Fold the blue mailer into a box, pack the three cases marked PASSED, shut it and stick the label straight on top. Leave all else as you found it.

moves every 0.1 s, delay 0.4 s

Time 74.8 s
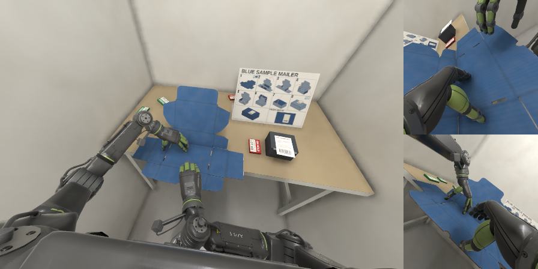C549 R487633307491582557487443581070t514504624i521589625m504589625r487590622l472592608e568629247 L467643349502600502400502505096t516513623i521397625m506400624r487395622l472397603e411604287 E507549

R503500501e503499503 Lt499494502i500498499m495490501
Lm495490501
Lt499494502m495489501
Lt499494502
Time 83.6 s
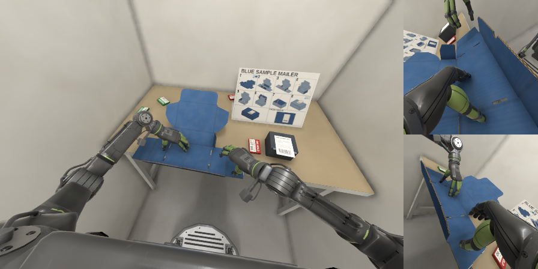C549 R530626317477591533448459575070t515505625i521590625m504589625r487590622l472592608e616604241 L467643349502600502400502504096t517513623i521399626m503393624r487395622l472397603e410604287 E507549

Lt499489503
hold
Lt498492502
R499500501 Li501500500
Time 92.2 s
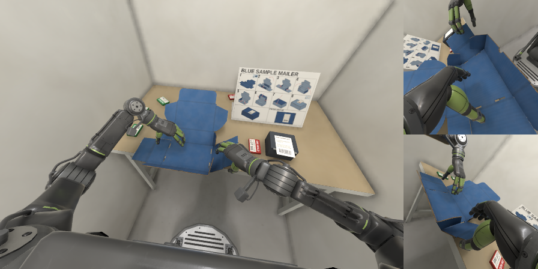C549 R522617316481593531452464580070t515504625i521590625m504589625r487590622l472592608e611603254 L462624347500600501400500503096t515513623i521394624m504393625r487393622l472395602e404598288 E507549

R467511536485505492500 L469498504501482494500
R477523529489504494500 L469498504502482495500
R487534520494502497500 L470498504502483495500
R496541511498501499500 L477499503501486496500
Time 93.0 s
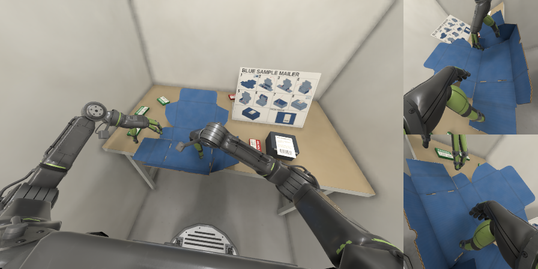C549 R498630337501600499460502592070t515504625i521590625m504589625r487590622l472592608e574604284 L437621351514599507411516457096t515512623i521394624m504394625r487393622l472395602e390596270 E507549

R501515499 L501499499500500500500
R501513498
R502515498m500502501 L500499500
R502516497t501501500
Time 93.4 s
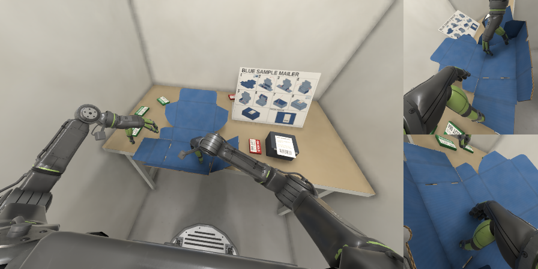C549 R498642338501600500460500592070t515504625i521590625m504589625r487590622l472592608e574608280 L435621351515599508413517453096t515512623i521394624m504394625r487393622l472395602e389595268 E507549

Rt501502500m501504501
Ri500502500
Rt501503500m501505501
R503516497498500499500t502503500
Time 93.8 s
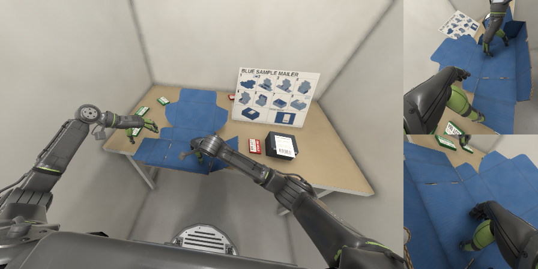C549 R497642340500600501460499592070t514503624i521588625m503587625r487590622l472592608e574608281 L434621352515599508413517453096t515512623i521394624m504394625r487393622l472395602e389596270 E507549

Rt502504500m501506501
Ri500502500 L501500502
Rt502504501m502507502 L501501503
Rt502504501i500502500
hold
Rt502505501m502508502
R502516497i500502500 L501500501
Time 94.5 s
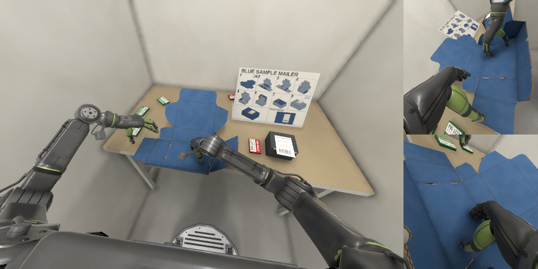C549 R497642340500600501460499592070t514503624i521589625m504588625r487590622l472592608e574608281 L434621352515598508413517453096t515512623i521394624m504394625r487393622l472395602e389596270 E507549

hold
Ri500502500m501509502
Rt502505501
hold
Rt503506501m501510502 Lt500492502i500504501m500505500r500505500l500503502
Ri500499500 L500502506498497499500t500484502i500512501m500512500r500512500l500509505
L498505511495494499500i500513501m500512500r500512500
Rt503506500m501511502 L497508518492491498500t500495500i500511500m500512500r500512500l500509504
L496510523489488497500t500497500i500504500m500505500r500505500l500504502
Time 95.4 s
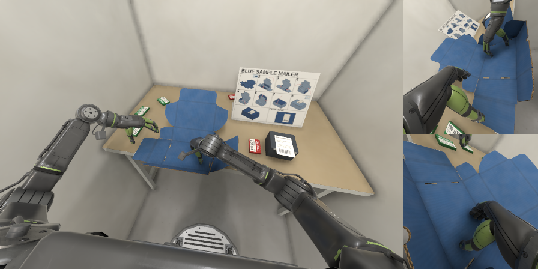C549 R497642340500600501461499592071t515504625i521591625m504588625r487590622l472592608e573608281 L435621352515599508413517453096t515511623i521395624m504394625r487394622l472396602e389596270 E507549

L495511526488487496500t500500499i500501500m500501500r500504500l500504502
Ri500499500 L495512526488487496500t500492500i500502500m500501500
Rm501512502 L495512526488487497500t500499500m500502500
L495512525488486497500t500494500i500504500m500503500
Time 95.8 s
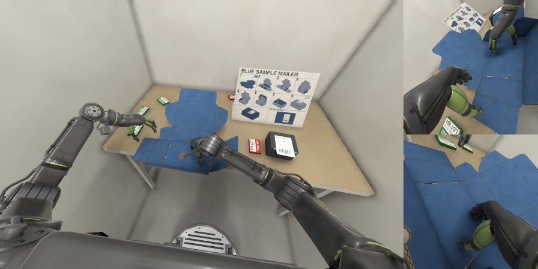C549 R497642340500600501460499592070t515504624i521590625m504588625r487590622l472592608e573608281 L433624359518598499421514441074t515498625i521409625m504409625r488409622l472406608e392596276 E507549

L497516523489488497500t500502500i500501500m500501500
Rm501513502 L501522519491490498500i500499500
Rt503507501 L510526512495494499500
L520526503i500499500
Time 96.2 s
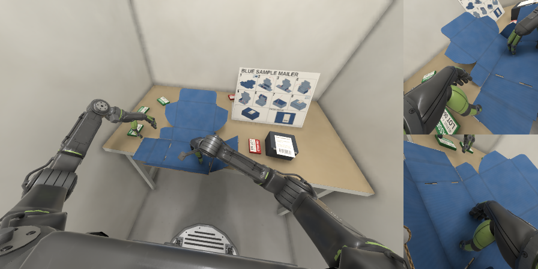C549 R497642340500600501460499592070t515504624i521590625m504588625r487590622l472592608e573608281 L431629369525596486435506424068t515494624i521411625m504410625r488410622l472409608e399595286 E507549

Rm501514502 L523515488
L520499473503500500500
L513490462506501499500
L510488457509502498500
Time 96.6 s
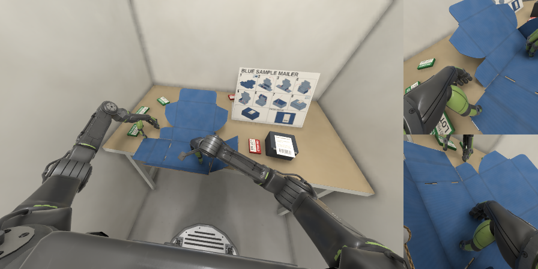C549 R497642340500600501460499592070t515504624i521589625m504588625r487590622l472592608e573608281 L435639373530593480443500418069t515495624i521411625m504410625r488410622l472409608e406597291 E507549

Rt503507500m501515502 L513488464513501499500
L520488475515500501500
L525491486515497503500
L527494494515494504500
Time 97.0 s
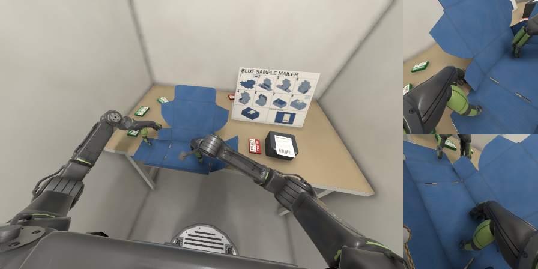C549 R497642340500600501460499592070t515504625i521589625m504588625r487590622l472592608e573608281 L441637359530595488442508419070t515495624i521410625m504410625r488410622l472409608e397603275 E507549

L529498500513491503500i501500500
Rm501515501 L531502505511489501500
Rt504506501 L529506510508489499500
L524509513506490498500i501499500
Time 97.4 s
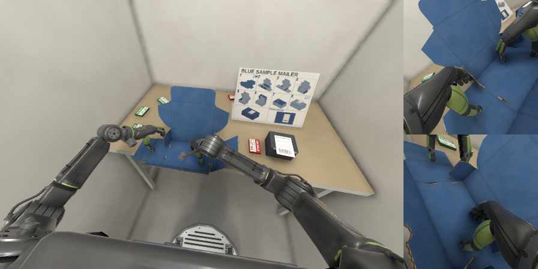C549 R497642340500600502460499592070t515505624i521589625m504589625r487590622l472592608e574608281 L449634353527596508444522420069t515495624i520411625m504410625r488410622l472409608e393605264 E507549

L518510513504492498500
L513509511502495499500
L507505508501497500500
Rt504505500m500511501 L501502504500499500500
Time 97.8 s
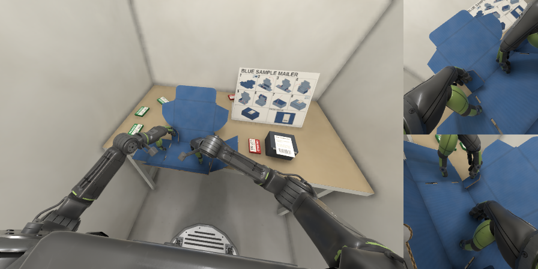C549 R497642340500600501460499592069t515505624i521589625m504590625r487590622l472592608e573608281 L461634355523594526456534417069t515495624i521412625m504410625r488410622l472409608e401614260 E507549

L491496497498504501500i500498500
Rt503504500m500508501 L481491490495509502500
Rt501506500i500497500m500500501 L472489489492511501500
Rt501508500i500496500m500498500 L467490492489512499500
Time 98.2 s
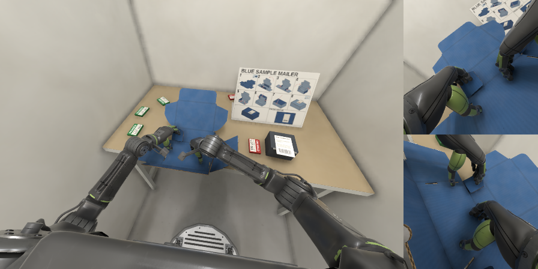C549 R497642340500600501460499592072t515505624i521589625m504593625r487590622l472592608e573608281 L466637359523592531463538415069t515495624i522411625m504410625r488410622l472409608e410620260 E507549

Rt501506500i500497500m500498500 L466493498486512497500i500501500
Rt501505500i500499500 L467495502485511495500
Rt501505501i500501501 L477490507486508492500
Rt501504501 L488484512488504489500
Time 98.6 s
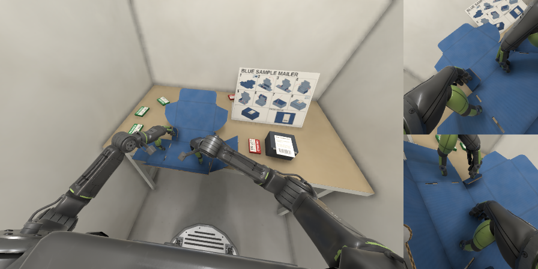C549 R497642340500600501460499592071t514504624i521587625m504593625r487590622l472592608e573608281 L455633354525595517450528418070t515495624i521410625m504410625r488410622l472409608e396608261 E507549

L499478518489501487500
Ri500502500 L506476521490499486500
Rt502503501 L513486521492498489500
Rt502504501 L517499519495498493500
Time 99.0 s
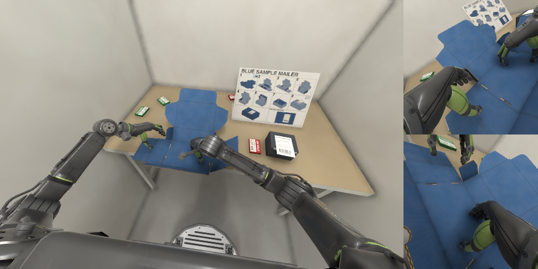C549 R497642340499600501460499592071t514503624i521586626m503592625r487590622l472592608e574608281 L445628355537593495443518420070t515495624i521411625m504410625r488410622l472409608e392601269 E507549

L517508510498499496500
Rt502505500i500502500 L513512498
Rt501507500i500501500m500499500 L506511486502499498500
L500507478505499497500
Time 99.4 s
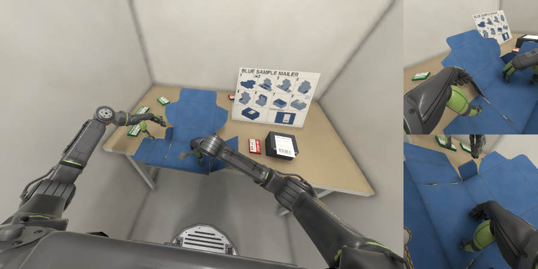C549 R497642340499600501460499592071t514502624i521586625m504591625r487590622l472592608e573608281 L450622363552584485448517416070t515495624i521411625m504410625r488410622l472409608e399601279 E507549

L497509472507500496500m500504500
Rt502505501 L496512471507501496500
Rt502504501i501501501m501499501 L494507476506501498500m499508501
L493496484506500500500i499501500m499503500
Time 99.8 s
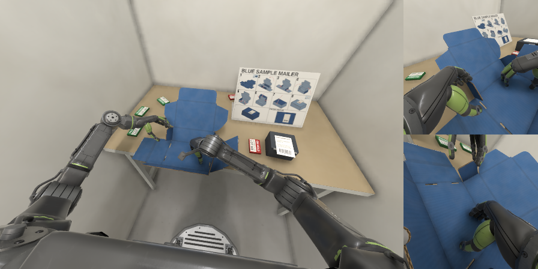C549 R497642340499600501460499592071t514502624i520586625m503591625r487590622l472592608e573608281 L453625360555583488449521416072t515495624i521411625m505406625r488410622l472409608e400604276 E507549

Rt502503500i501502500 L491491489507501505500i499501500m499500500
Rt501504500 L488491491508502510500m500498500
Rt501506500i500501500 L486494491509502514500
L486497490510502515500
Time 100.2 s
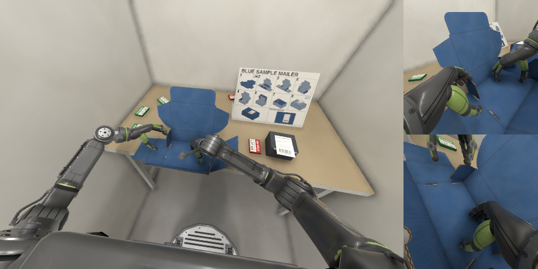C549 R497642340499600501460499592071t514502624i521586626m504591625r487590622l472592608e574608281 L451627349559581498450534420069t515495624i522410625m504412625r488410622l472409608e395607260 E507549

Rt501505501i500502501 L486498490510502515500
Rt501504501i500502500 L486499489510502515500
L487501487510503513500
L488502485509505510500
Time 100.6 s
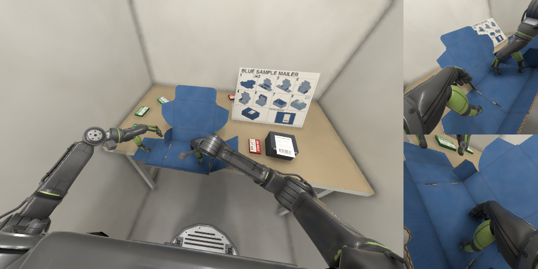C549 R497642340499600501460499592071t514502624i521586625m504591625r487590622l472592608e574608281 L444624345543590508442535427070t515495624i521411625m504411625r488410622l472409608e388602254 E507549

Rt501503500 L491505479508509503500
L494508474507513497500
L497508476505512495500
L498506483503510496500
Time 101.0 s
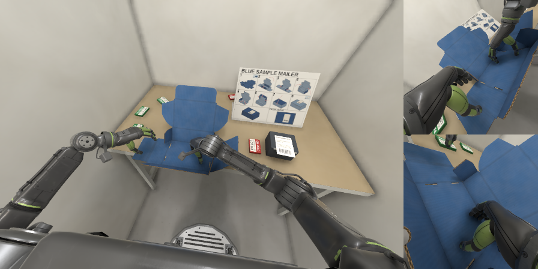C549 R497642340500600501460499592071t514502624i521586625m504591625r487590622l472592608e574608281 L438625340526594521432533435070t515495624i521411625m504411625r488410622l472409608e384598246 E507549

Ri500502500 L500503491501506498500
hold
hold
hold
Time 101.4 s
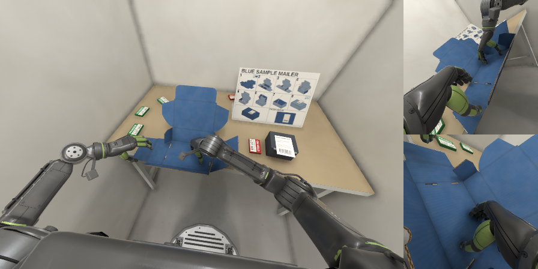C549 R497642340500600501460499592072t513503624i521587625m504592625r487590622l472592608e574608281 L436628330535591524424542450070t515495624i521411625m504411625r488410622l472409608e386601237 E507549

hold
hold
hold
L501501502
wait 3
L504508497501500498500
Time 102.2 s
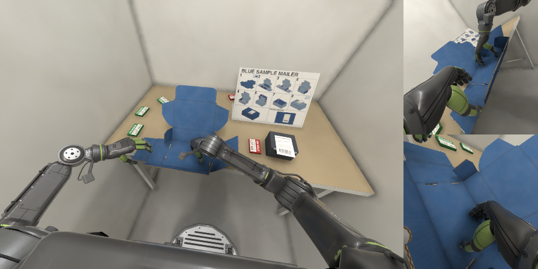C549 R497642340500600501460499592072t513503624i521587625m504592625r487590622l472592608e574608281 L436628329536591523423542452070t515495624i521411625m504411625r488410622l472409608e386601236 E507549

L510516494503500496500
L522516498503500495500
L532510506503502495500
L532498519502507496500
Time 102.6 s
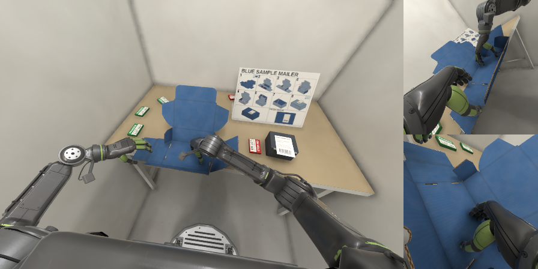C549 R497642340500600501460499592072t514502624i521586625m504592625r487590622l472592608e574608281 L437629329537590523424543452070t515495624i521410625m504411625r488410622l472409608e387602235 E507549

L526487530501512499500
L525482529499515502500
L529483521498517505500
L536484506497516508500
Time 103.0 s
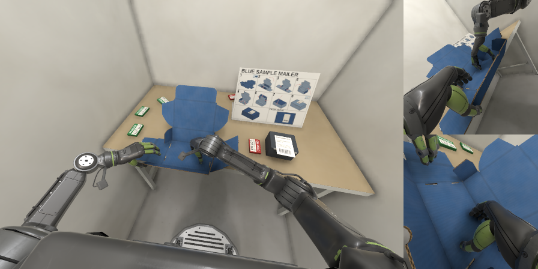C549 R497642340500600501460499592072t513503624i521587625m504592625r487590622l472592608e574608281 L447634329543587526426550456070t515496624i521411625m504411625r488410622l472409608e392608235 E507549

L540486493497513509500t499497500
L537493481498510507500
L530500475500508504500t500497500
L521505476500505501500t501497500
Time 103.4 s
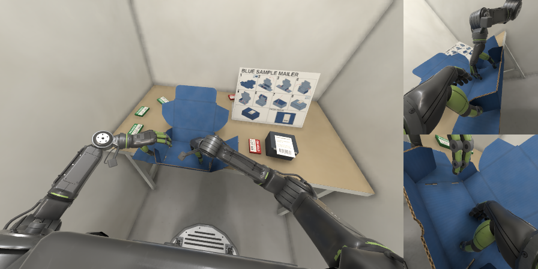C549 R497642340500600501460499592072t513502624i521586625m504591625r487590622l472592608e574608281 L460626338542590512414544475072t515498624i521411625m504411625r488410622l472409608e395607260 E507549

L513507481500503500500
L507505488
L503502495
L497498506499499499500
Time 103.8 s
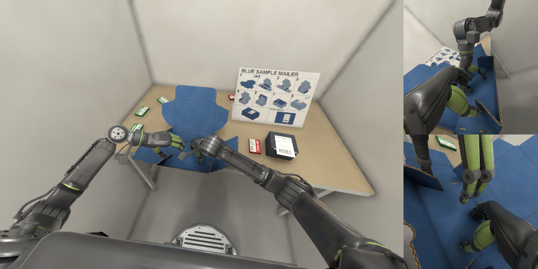C549 R497642340499600501460499592072t514502624i521586625m504591625r487590622l472592608e573608281 L472625330536593507408537485071t514496624i521411625m504411625r488410622l472409608e396607264 E507549

L490495514499497499500t502499501
L477495520500493500500
L466497520500489500500t501501501
L462503509500485499500t500501500
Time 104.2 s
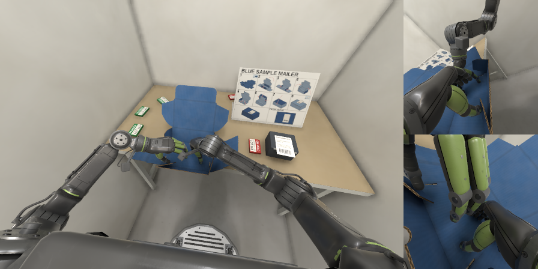C549 R497642340500600501460499592072t514502624i521586625m504592625r487590622l472592608e573608281 L474627326537593506408537486068t514494624i521411625m504411625r488410622l472409608e395608262 E507549

L466507496500482499500t500502499
L479507483500482499500
L494505475500483500500
L512504474500486501500
